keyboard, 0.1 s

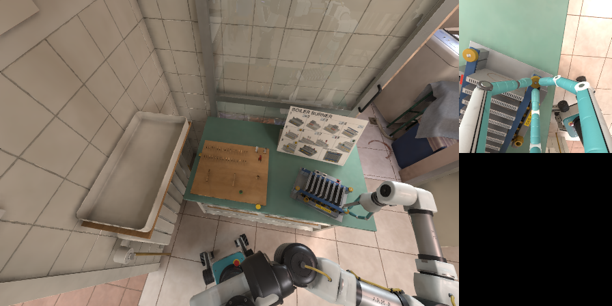R 602 909 191, 0 100 0, -58 0 -82, 14, tips 0 -14 199, 12 7 199, -11 6 199. Base. Camera 992, 0 86 50, 100 1 0

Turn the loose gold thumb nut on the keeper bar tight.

> q13 x8
